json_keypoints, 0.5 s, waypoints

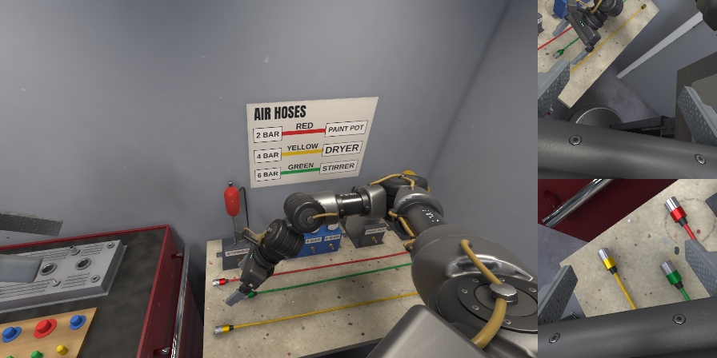R 476 -195 146, 33 49 -81, 71 -69 -12, 110. L 408 56 535, -18 -81 -56, -94 -3 34, 110. Base. Camera 123 -51 736, 68 -48 -56, -58 -82 0
{"right": {"points": [436.2, -253.0, 243.6, 429.1, -150.0, 154.4, 521.9, -239.6, 138.2]}, "left": {"points": [429.2, 153.2, 602.7, 346.5, 54.6, 557.3, 468.8, 57.9, 513.4]}, "base": [0.0, 0.0, 0.000]}

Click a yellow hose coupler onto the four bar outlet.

{"right": {"points": [416.6, -181.7, 190.5, 382.9, -98.3, 87.9, 501.4, -151.8, 87.8]}, "left": {"points": [428.7, 153.1, 602.7, 345.9, 54.5, 557.3, 468.3, 57.8, 513.4]}}
